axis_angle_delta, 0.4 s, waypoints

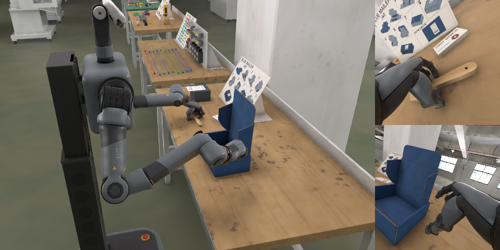R 508 -224 146, 27 49 -83, 88 23 42, 52, tips 17 -1 124, 28 93 125, 6 44 75, -13 40 67. L 518 414 -1, 3 0 -100, -96 -27 -3, 16, tips 17 -22 108, 26 -65 109, 6 -44 75, -13 -40 67. Base. Camera 44 -1319 907, 21 86 -46, 97 -24 -1

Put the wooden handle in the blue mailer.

right position: 0.1 0.0 0.0; rotation: -0.47 0.88 0.04 0.1; gripper: 5.3; thumb: 0.0 0.0 -0.1; index: 0.0 0.0 0.0; middle: 0.0 0.0 -0.1; ring: 0.0 0.0 0.0
left position: 0.0 0.1 -0.2; rotation: 0.22 0.04 -0.97 0.5; gripper: 0.7; thumb: 0.0 -0.5 0.0; index: 0.0 0.5 -0.1; middle: 0.0 0.0 0.0; ring: 0.0 0.0 -0.1
base: 0.0 0.0 0.0
